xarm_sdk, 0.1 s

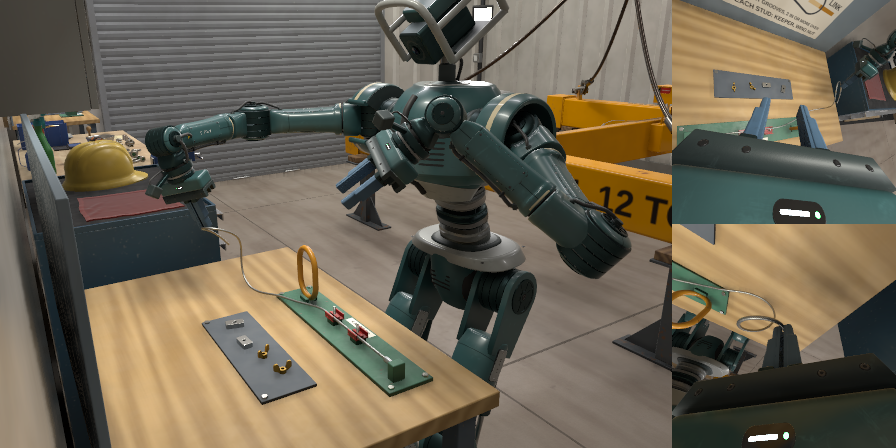R 520 -265 160, -33 4 -94, 57 -78 -23, 2. L 423 162 302, 59 -52 -62, -38 -86 35, 38. Base. Camera 981 945 558, -54 -79 -31, -82 57 -2
right.set_servo_cartesian([519.8, -264.8, 159.5, -166.2, 13.8, 39.6])
right.set_gripper_position(18)
left.set_servo_cartesian([422.7, 161.9, 301.7, 150.4, -44.6, -2.1])
left.set_gripper_position(292)
base.move(0.0, 0.0, 0.0)

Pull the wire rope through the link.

right.set_servo_cartesian([506.8, -237.9, 153.2, -164.0, 18.0, 23.2])
right.set_gripper_position(2)
left.set_servo_cartesian([412.9, 127.8, 256.2, 149.6, -39.9, -3.5])
base.move(-0.2, 0.1, 0.0)
